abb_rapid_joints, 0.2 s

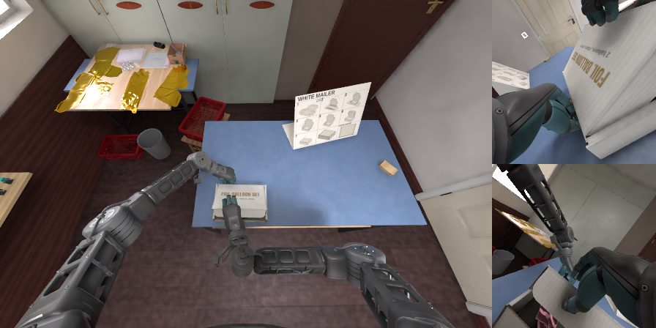R joints 24 22 -90 114 -43 -78 84, 357 71 937, 50 13 -86, 84 19 52, 47, tips 16 15 125, 21 76 126, 4 77 125, -12 77 122. L joints 43 25 -67 60 98 -59 -77, 507 88 815, -10 -7 -99, 2 100 -7, 0, tips 15 -42 124, 24 -52 125, 6 -50 126, -10 -41 60. Torso joints 479. Base. Head 0 64. Camera 222 0 1622, 44 0 -90, 0 -100 0
T_ROB_R: MoveAbsJ [24.0,22.0,-89.7,113.9,-43.0,-78.5,84.1], vmax, fine, tool0;
T_ROB_R: g_MoveTo 46.6;
T_ROB_R: Set_thumb [15.6,14.9,124.9];
T_ROB_R: Set_index [21.0,76.4,125.7];
T_ROB_R: Set_middle [4.1,76.6,125.3];
T_ROB_R: Set_ring [-12.3,77.0,121.9];
T_ROB_L: MoveAbsJ [43.4,25.2,-67.3,60.1,97.9,-58.7,-76.8], vmax, fine, tool0;
T_ROB_L: g_MoveTo 0.0;
T_ROB_L: Set_thumb [15.3,-42.3,124.2];
T_ROB_L: Set_index [23.5,-51.9,124.8];
T_ROB_L: Set_middle [5.8,-50.4,125.6];
T_ROB_L: Set_ring [-9.9,-41.4,60.5];
Set_torso [478.7];
Set_base [0.0,0.0,0.0];
Set_head [-0.1,63.9];

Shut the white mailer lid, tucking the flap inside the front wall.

T_ROB_R: MoveAbsJ [22.4,21.5,-93.8,105.6,-56.4,-76.3,94.6], vmax, fine, tool0;
T_ROB_R: g_MoveTo 32.0;
T_ROB_R: Set_thumb [15.6,18.9,123.9];
T_ROB_R: Set_ring [-12.4,76.8,121.9];
T_ROB_L: MoveAbsJ [43.4,25.2,-67.3,60.2,97.9,-58.7,-76.8], vmax, fine, tool0;
T_ROB_L: Set_thumb [15.4,-46.1,123.1];
T_ROB_L: Set_index [23.3,-50.6,124.3];
T_ROB_L: Set_middle [5.7,-48.2,124.7];
T_ROB_L: Set_ring [-9.9,-41.4,60.4];
